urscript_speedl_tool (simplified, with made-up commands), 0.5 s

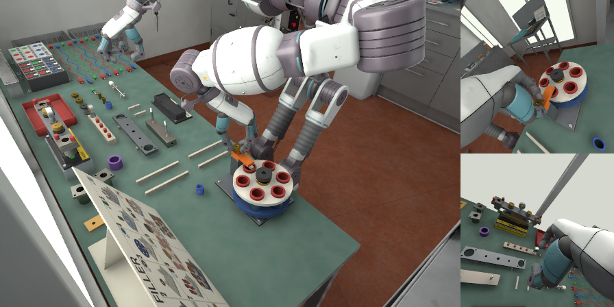R -341 465 973, 0 100 0, -92 0 -40, 26, tips 24 26 134, 25 90 136, 9 54 93. L 37 578 687, 5 100 0, -100 5 4, 15, tips 27 -40 152, 34 -77 154, 7 -73 153. Base. Camera 710, 2 67 75, 100 -3 0

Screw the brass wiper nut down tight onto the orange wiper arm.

right: speedl(in_tool([0.000, 0.000, 0.000, 0.00, 0.00, 0.00]), a=5)
right: rq_move(199)
right: set_thumb([0.000, 0.000, 0.000])
right: set_index([0.000, 0.000, 0.000])
right: set_middle([0.000, 0.000, 0.000])
left: speedl(in_tool([0.000, -0.001, 0.000, 0.00, 0.01, 0.03]), a=5)
left: rq_move(254)
left: set_thumb([0.005, 0.004, 0.005])
left: set_index([0.000, -0.002, 0.002])
left: set_middle([0.000, 0.004, 0.002])
set_base([0.000, 0.000, 0.000])
